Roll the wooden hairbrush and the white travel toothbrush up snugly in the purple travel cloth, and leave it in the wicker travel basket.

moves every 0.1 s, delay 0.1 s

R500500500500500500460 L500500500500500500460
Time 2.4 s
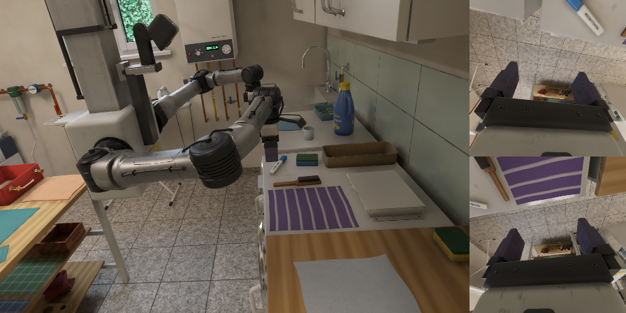C525 R517608476500600500493500400094e480574404 L512608584500600500493500400094e451573636

R500501499500498500460 L501502499500503500460
R499503496500494500460 L502504497500507500460
R498506492500489500500 L505508493500515500500
R497509489500485500460 L508513489500523500460
R496513485500480500460 L510517485500530500461
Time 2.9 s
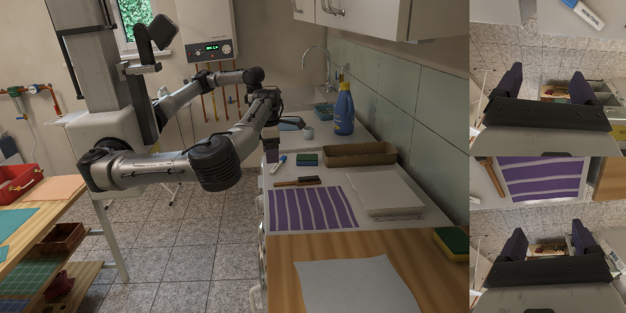C525 R517610474500600500505500400073e480575403 L514611582500600500477500403077e453574636

R495516481500474500500 L512520483500536500500
R494518478500471500500 L513521482500539500500e518505489
R493518478500469500500 L513522482500539500500e517504489
R494518478500469501500 L513522482500540500500e517503488
R494518478500469501500 L513522482500540500500
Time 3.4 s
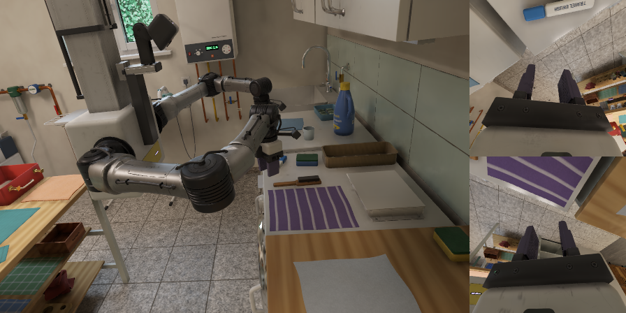C525 R513619464500600500553500415038e476581393 L520622572500600500421500439043e461577630

R494518478500469500500 L513522481500540500500
R494518477500469500500e487508479 L513522481500540499500
R494518477500469500500 L513522482499540499500
R494517478500470500500 L513522482500539500500
R494516481500473500500 L512522484500536500500
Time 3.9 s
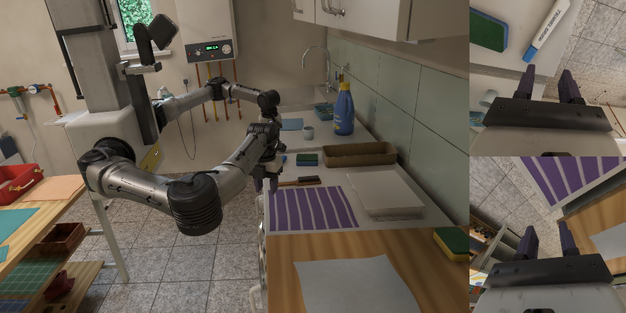C525 R509628452500600500591500458038e469587382 L527634562500600500400500510043e470581622

R496513484500478500500 L510522486500531500500e513508487
R497510488500483500500 L507522491500521500500e509507491
R497507492500488500500 L504519496500510500500e504507495
R498504496500493500500e498502498 L501514499
hold
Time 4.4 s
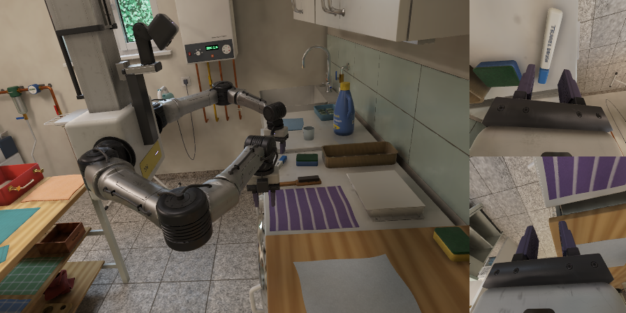C525 R507635445500600500600500490038e463590376 L530645556499600500412499548043e476586616

L500499500500500499500
hold
hold
L500506500
L501515500
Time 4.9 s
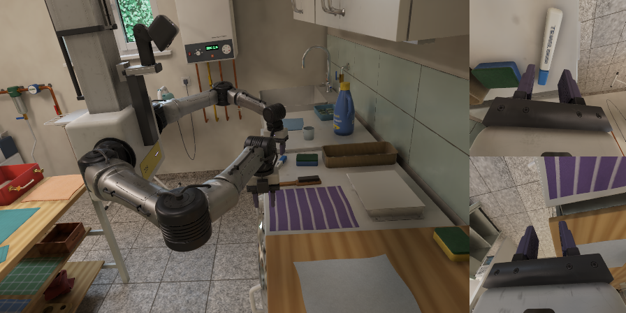C525 R507634445500600500600500491038e463590376 L530646556500600500412500548043e476586616

L502521500
L501523500
L501521500
L500518501500499500500
L500514500
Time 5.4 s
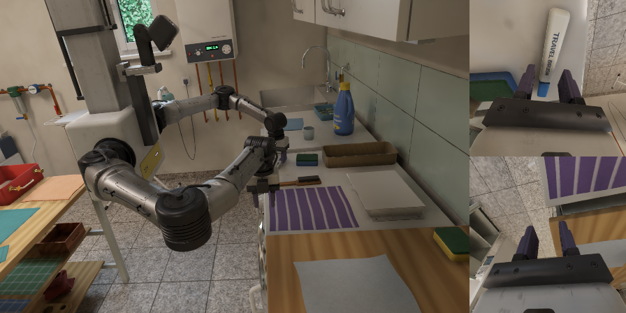C525 R507634445500600500600500491038e463590376 L531657556500600500412500548043e477591615

L500513500
L500509500
hold
hold
L500500500500500500460
L500500500500500500460
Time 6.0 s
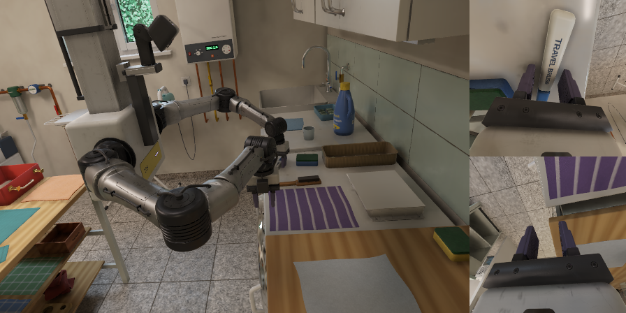C525 R507634445500600500600500491038e463590376 L531661556500600500412500547043e477594614

L500500500500500500460
hold
L500500500500500500461
hold
hold
hold
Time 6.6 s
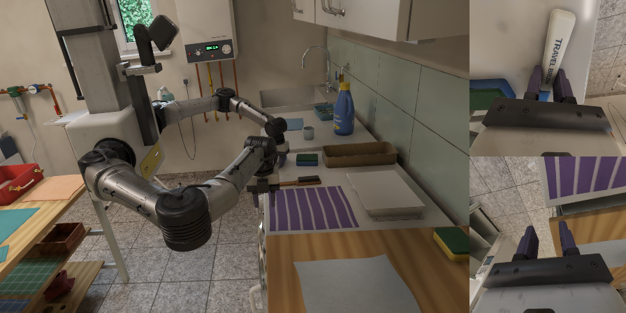C525 R507634445500600500600500491038e463590376 L531661556500600500412500547023e477594614

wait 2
L500491500
L500480499
L503465494500499500500e502482499
L505458484500498500500e507480492
L510469464500495500500e517486478
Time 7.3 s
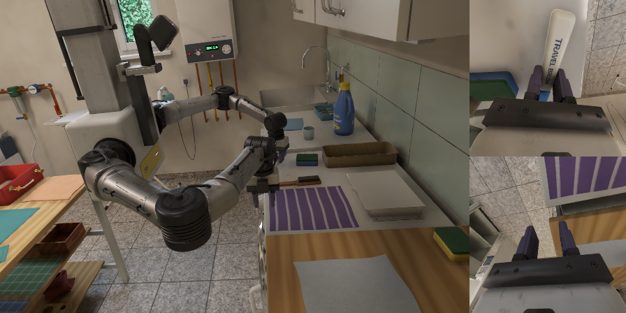C525 R507634445500600500600500491038e463590376 L531653555500600500411500546023e477590615

L514488447500493500500e528494461
L516499438500492500500e531501452
L516500437499491500500e529502448
L516500439499491500500e525502447
L516500440500491500500e521502445
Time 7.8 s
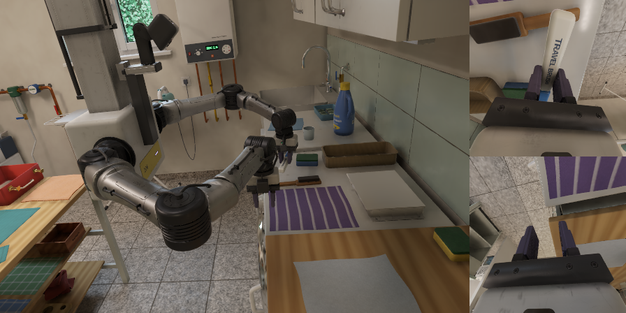C525 R507634445500600500600500491038e463590376 L537645528500600500406500535023e490587594

L516500439500491499500e518503442
L516501438500491499500e514504439
L516501438500492499500e511504435
L516502440500492500500e505505431
L515507444500492500500
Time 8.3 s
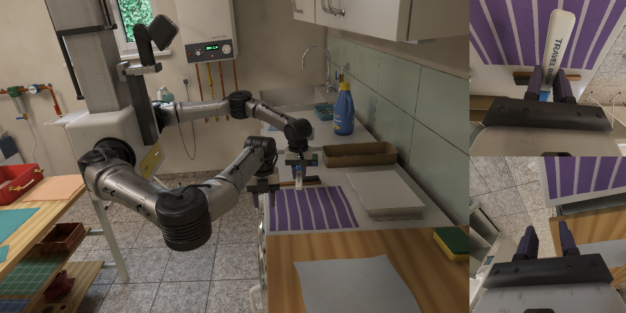C525 R507634445500600500600500491038e463590376 L544645495500600500402500519023e497589561

L513513452500493499500
R500501500 L507522471
L503527490
L502524501500499499500
L501517502
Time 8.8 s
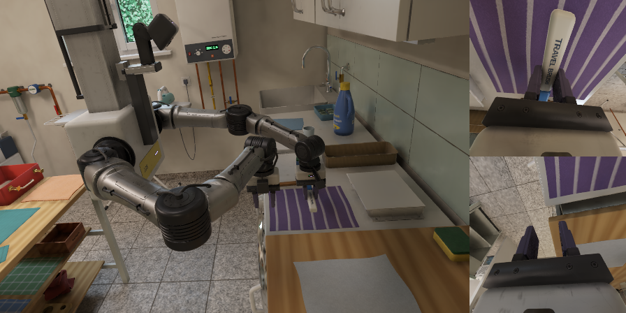C525 R507634445500600500600500491038e463590376 L548654475500600500400500510023e494596535

L500513500
L500511499499500500512
L500506500
L500502501
hold
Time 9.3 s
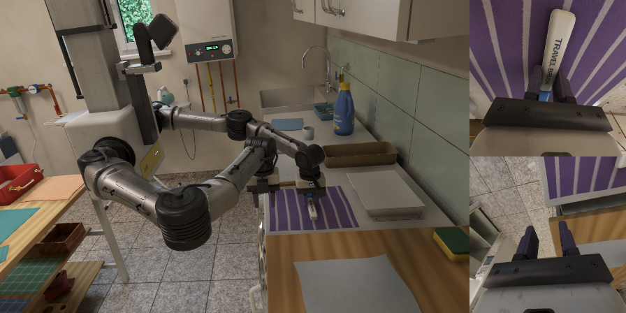C525 R507634445500600500600500491038e463590376 L548661475500600499400500509027e493600534

hold
hold
L500492500
L499480501501501500500
L498465504501505500500e504477512
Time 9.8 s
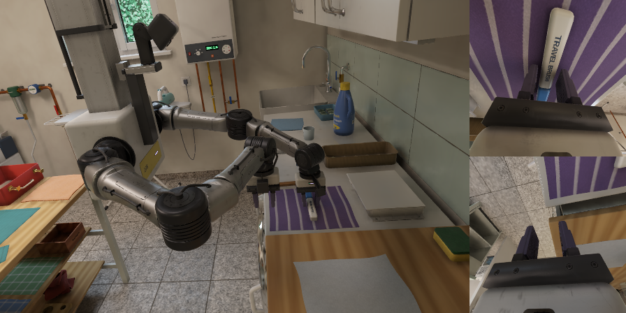C525 R507634445500600500600500491038e463590376 L548658475500600499400500509035e493600534

L497457509500510500500e505470520
L494464521500521500500e506476532
L491479531500533501500e504487543
L488491536500539501500e502494546
L487496537500541501500e500495544
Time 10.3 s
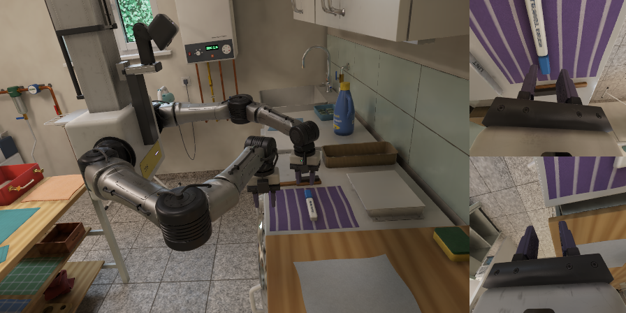C525 R507634445500600500600500491038e463590376 L546642485500600500411500546035e497588548

L488497537500541500500
L488497537500541500500
L488496537501541501500
L488497536501540501500e492497537
L490500532500535500500e492498533
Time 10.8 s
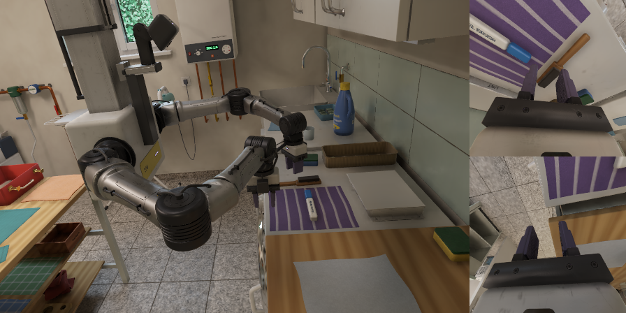C525 R507634445500600500600500491038e463590376 L540640505500600501468499595035e496587572

L491504527500529500500e493500526
L494511516500518501500
L498515506500507501500
L500511501500502500500
hold
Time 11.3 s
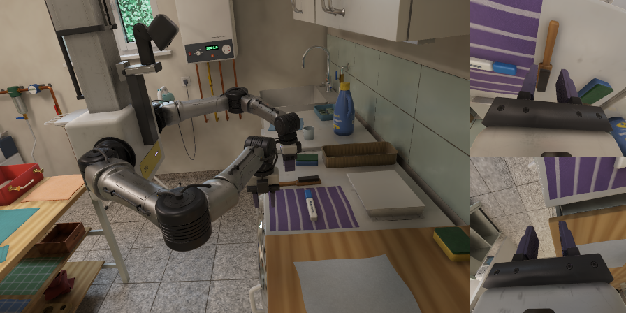C525 R507634445500600500600500491038e463590376 L537645515500600500504500600035e493588583

hold
hold
L500506500
L501514499
L501521500
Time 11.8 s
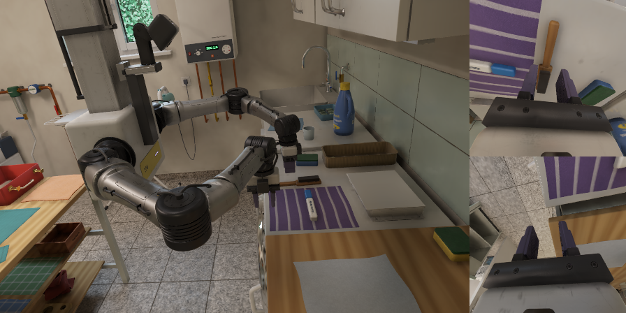C525 R507634445500600500600500491038e463590376 L537647515500600500504500600035e493589583

L501524500500501500500
L501521500
L501515500
L500512500
L500513500
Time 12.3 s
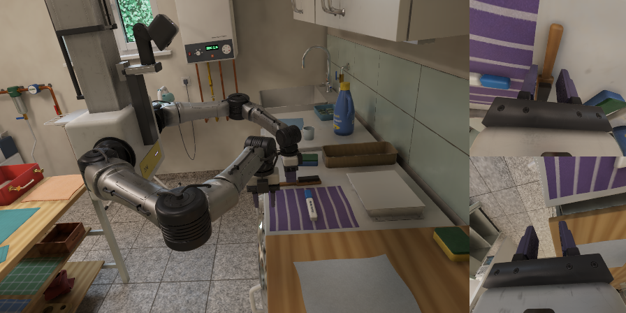C525 R507634445500600500600500491038e463590376 L538657515500600500505500600035e493595582

L500512500e501503497
L500509500
L500505500
hold
hold
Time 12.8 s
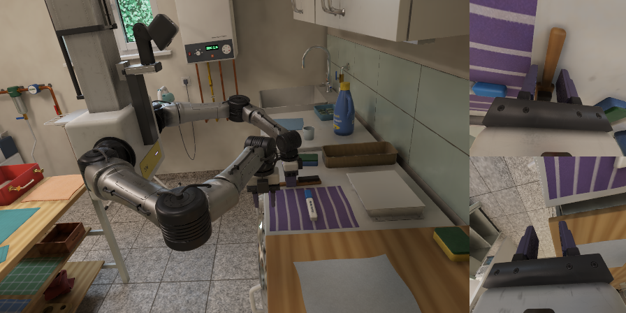C525 R507634445500600500600500491038e463590376 L538662515500600500505500600035e493597581

L500500500500500500465
hold
hold
hold
hold
hold
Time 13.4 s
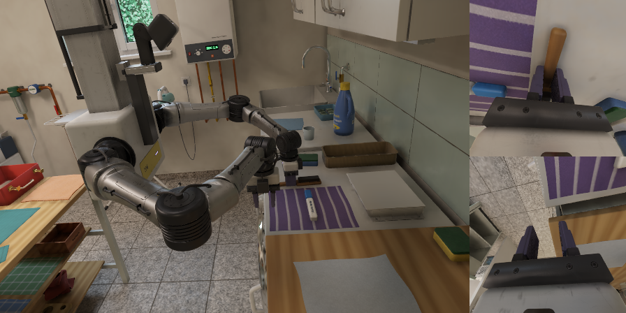C525 R507634445500600500600500491038e463590376 L538662515500600500505500600017e493597581

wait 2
L500491500
L500480499500499500500
L501466494500495500500
L502458487500488500500
L503469474500476500500e506483481
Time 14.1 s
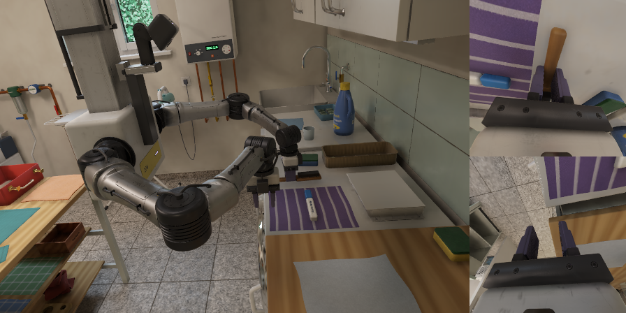C525 R507634445500600500600500491038e463590376 L538654514500600500501500600017e494593582

L503486463500465500500e509490468
L503497456500460500500
L503499455499459500500
L504500456500459500500
L504500457500458500500
